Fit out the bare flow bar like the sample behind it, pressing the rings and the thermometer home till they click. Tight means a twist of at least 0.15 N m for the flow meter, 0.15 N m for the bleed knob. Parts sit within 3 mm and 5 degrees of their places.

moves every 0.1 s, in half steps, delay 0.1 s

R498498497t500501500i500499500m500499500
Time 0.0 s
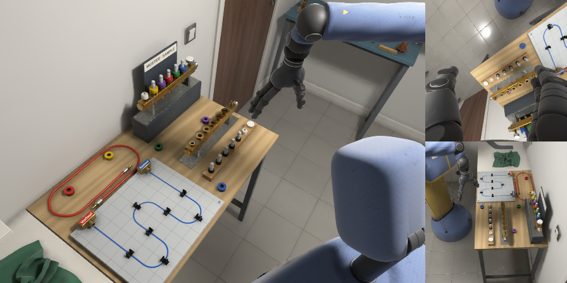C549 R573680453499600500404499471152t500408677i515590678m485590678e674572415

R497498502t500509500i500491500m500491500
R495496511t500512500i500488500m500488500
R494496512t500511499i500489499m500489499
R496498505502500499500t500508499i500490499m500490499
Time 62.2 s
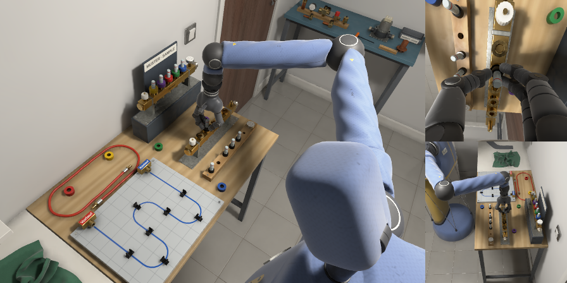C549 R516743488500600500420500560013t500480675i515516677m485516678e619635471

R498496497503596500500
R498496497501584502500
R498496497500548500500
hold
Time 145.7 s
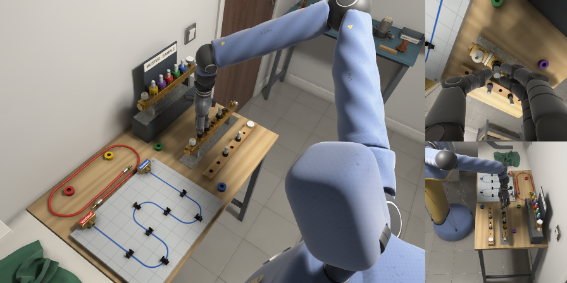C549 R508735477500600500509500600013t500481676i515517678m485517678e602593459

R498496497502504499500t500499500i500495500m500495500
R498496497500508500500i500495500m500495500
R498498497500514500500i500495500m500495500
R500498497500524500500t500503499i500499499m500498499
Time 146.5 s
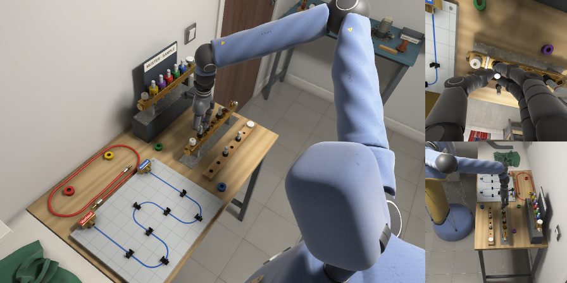C549 R508735477500600500545500589002t500485676i515508677m485512678e603597460

R497496500503598500500t500510496i500495498m500490496e508526511
R498496501500598500500m500490495
R498496501500598500500t500511495i500495498m500488495
R498496501501598502500e507526510
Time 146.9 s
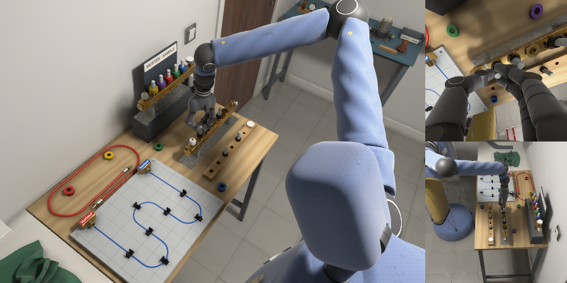C549 R508735477500600500593500537000t500486676i515505676m485511678e605602463

R498496501503600500500
R500496500502598499500
R501496502500598500500e506524508
R501496502501598502500i500497499m500487495
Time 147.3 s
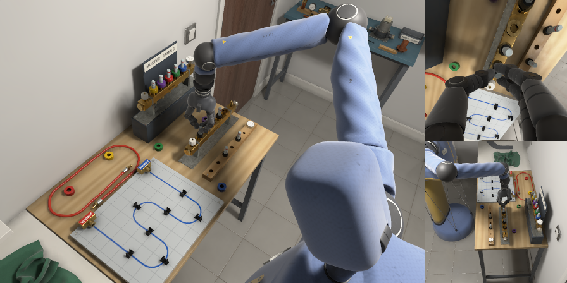C549 R508735478500600500594500465000t500487675i515505676m485512678e607608465

R503496500503598500500
R503496500502598499500i500495498m500489496e506524508
R502496499500598500500
R502496499500600500500e507522507
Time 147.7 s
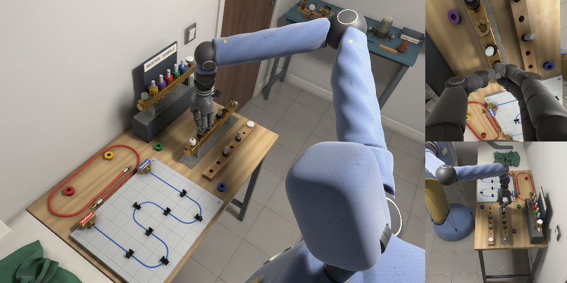C549 R508735479500600500545500411000t500487675i515505676m485512678e609612466

R503496498500598500500
R502496496502596499500e506520505
R502496496502594499500
R502496496503594500500e506520505
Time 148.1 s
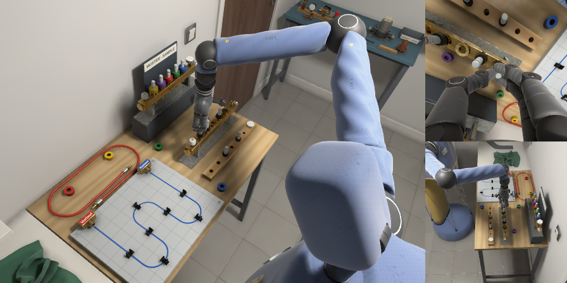C549 R509735479500600500473500404000t500488675i515504676m485511678e611616467

R501496494503594500500
R501496494500594500500e504518505
R501496494500594500500
R498496494500594500500e502514503
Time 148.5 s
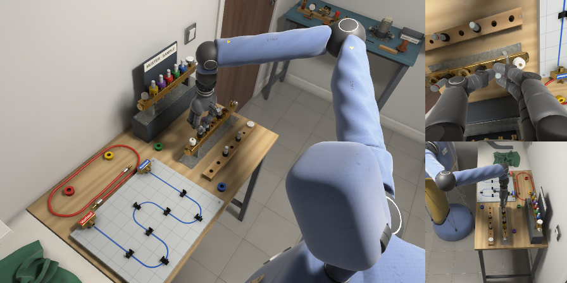C549 R510735478500600500417500445000t500487675i515504676m485511678e613620468

R498496494500592500500
R498496494502594499500
R498496494502594499500e501516504
R498496494500594500500
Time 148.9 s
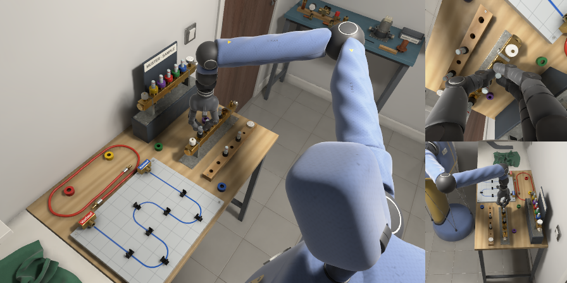C549 R510735477500600500401500512000t500487675i515504676m485511678e614623469

R496496495500594500500e502512503
R496496495500594500500
R496496495502594499500
R498496497502588499500e500512503
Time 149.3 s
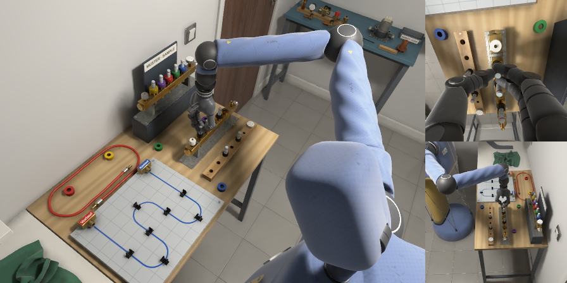C549 R509735477500600500433500574000t500487675i515503675m485510678e614626470

R498496497501558502500
hold
R500496497500504500500
Rt500510497i500497499
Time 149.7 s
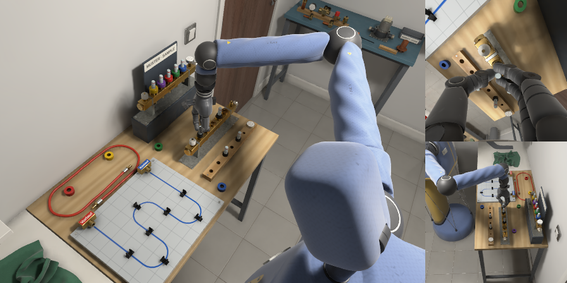C549 R509735477500600500471500596000t500487675i515503675m485510678e614627470

Rt500511496i500496498
Rt500509497i500498499m500492497
R499496498t500504498i500503500m500496498
R498494501500498500500t500494500i500513502m500506499e495482496
R500492500500472500500t500487501i500521502m500514500e493468493
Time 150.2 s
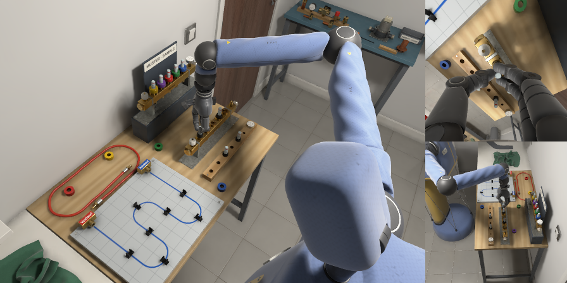C549 R509735476500600500471500596000t500487676i515504676m485511678e614627470

R500488500500442500500t500486501i500523503m500516500e498472494
R502490499500424500500i500516502e499484496
R502494499500414500500t500496500i500506500m500505500e498488497
R502496499500410500500i500501500
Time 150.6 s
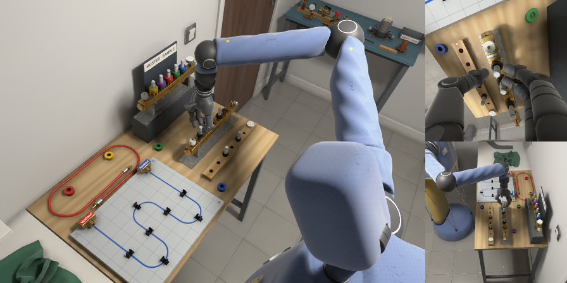C549 R509734477500600500445500583027t500474676i515524678m485524678e613621468

R502496499500408500500e499492498
R500496497500406500500
R499496498500406500500e495486496
R502504499500424500500
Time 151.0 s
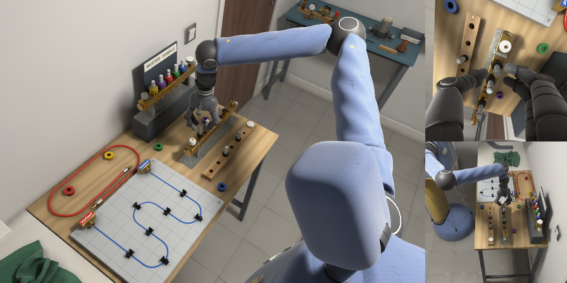C549 R509734478500600500402500521032t500472676i515527678m485526678e613618468

R500516497500462500500
R500528497
R499532498500500500500
R500528497
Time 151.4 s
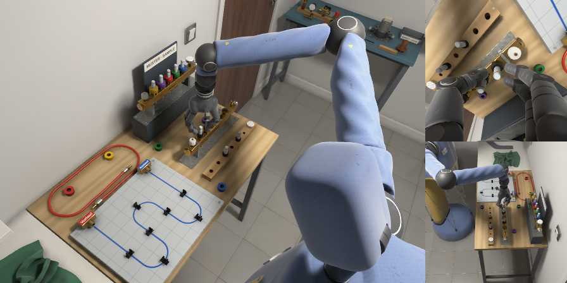C549 R509738478500600500401500486032t500472676i515527678m485526678e611618468

R500520497
R499510496
hold
hold
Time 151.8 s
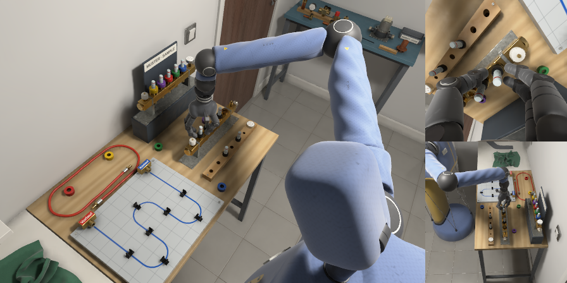C549 R509743478500600500401500486032t500472676i515527678m485526678e611621469

hold
Rt500505500i500495500m500496500
R500498497500502500500
Ri500495500m500496500e497498500
R500496497500504500500t500505500i500495500m500496500
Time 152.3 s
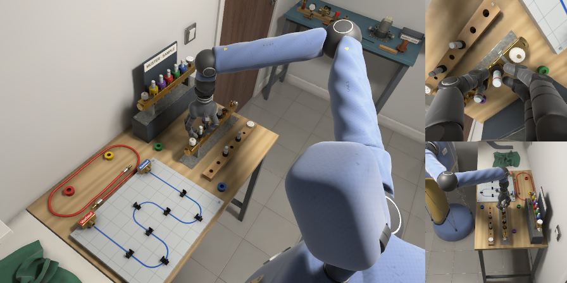C549 R509743478500600500401500487025t500476676i515523678m485524678e611621469

Ri500495500m500496500
R500496497500504500500t500504500i500495500m500496500
R500496497502508499500t500499500i500499500m500496500
R499498496502516499500m500496501
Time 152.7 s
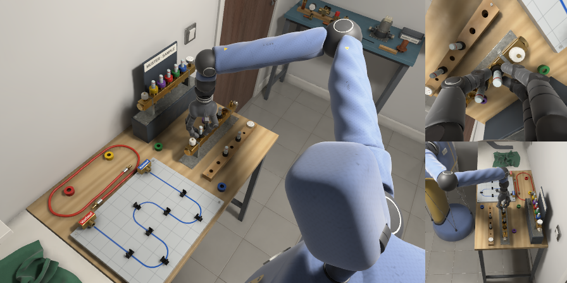C549 R509743478500600500401500489018t500479677i515519678m485520678e611621468

R499498496500540500500t500507498i500494498m500496499
R499498496500562500500t500521492i500485494m500488495e505514504
R499498496500558500500t500529486i500479491m500481491
R499496496500540500500t500530485i500477490m500479490
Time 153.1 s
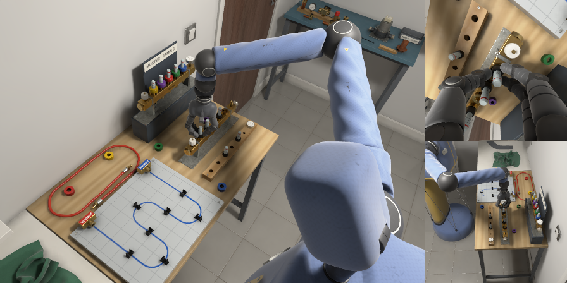C549 R509743477500600500401500511015t500480677i515518678m485518678e611622469

R498496497501530502500t500532483i500475489m500477489
R498496497503530500500t500531484
R498496497502530499500t500526487i500479491m500482492
R498496497500528500500t500528486i500478491m500480491
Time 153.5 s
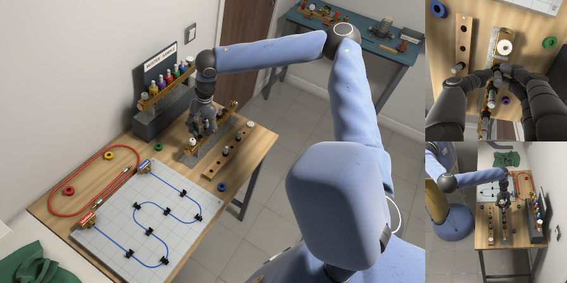C549 R509743477500600500409500542012t500482676i515517677m485516677e612624469

R498496497500528500500t500531483i500475489m500477489e501504502
R498496497501530502500t500533482i500474488m500476489
R498496497501530502500t500531483i500475489m500478489
R498494497500530500500m500477489
